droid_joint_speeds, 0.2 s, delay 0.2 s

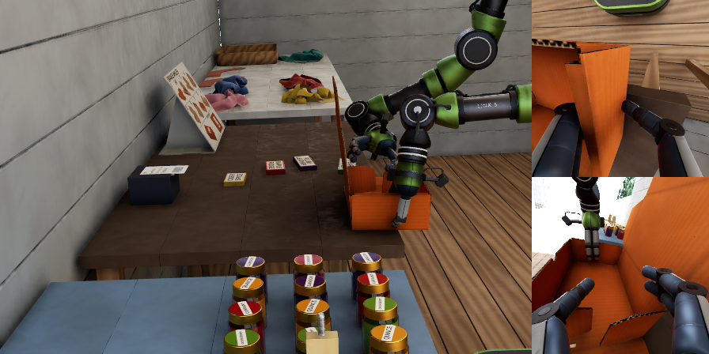R joints 8 12 53 57 -108 -47, 483 -54 880, 28 95 -15, 91 -21 36, 67, tips 0 -45 145, 12 37 147, -12 41 147. L joints -8 -7 92 -23 -78 -77, 455 168 806, 18 -33 -93, 7 94 -32, 6, tips 0 9 143, 12 -13 145, -12 -13 145. Torso joints 738. Base. Camera 655 1639 1326, 5 -96 -27, -100 -4 -5

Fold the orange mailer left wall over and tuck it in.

[-0.32, -0.21, 0.66, -0.44, 0.42, -0.38, 0.50, 0.000, 0.038, 0.006, 0.000, 0.000, 0.000, 0.000, 0.000, 0.000, 0.00, 0.01, -0.01, 0.00, 0.00, 0.00, 1.00, 0.000, 0.000, 0.000, 0.000, 0.000, 0.000, 0.000, 0.000, 0.000, 0.001, 0.000, 0.000, 0.00]
